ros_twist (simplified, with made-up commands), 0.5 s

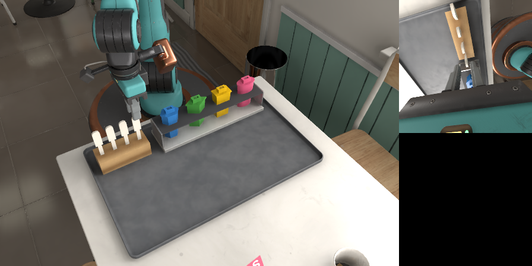R 452 -270 154, 0 0 -100, -100 9 0, 23. Camera 1082 -497 770, -56 38 -73, 57 82 -2

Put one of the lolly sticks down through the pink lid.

twist: {linear: {x: 0.000, y: 0.001, z: -0.054}, angular: {x: 0.00, y: 0.00, z: 0.00}}
gripper: {position: 0.023}
